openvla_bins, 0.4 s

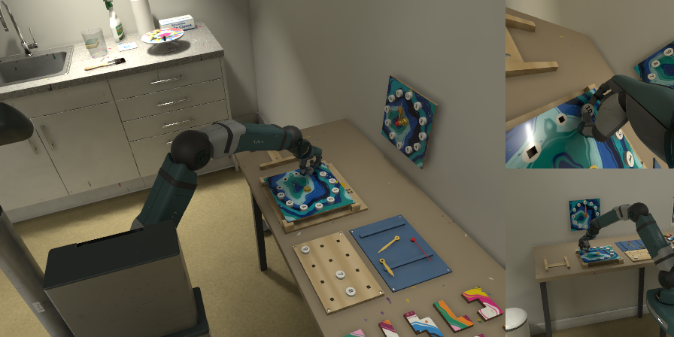R 205 12 1343, 9 79 61, 74 -46 49, 9, tips 18 29 106, 18 64 108, 7 43 68. Base. Camera 872, -9 -79 -61

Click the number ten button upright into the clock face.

128 124 125 128 128 128 17 128 128 128 128 128 128 128 128 128 128 128 128
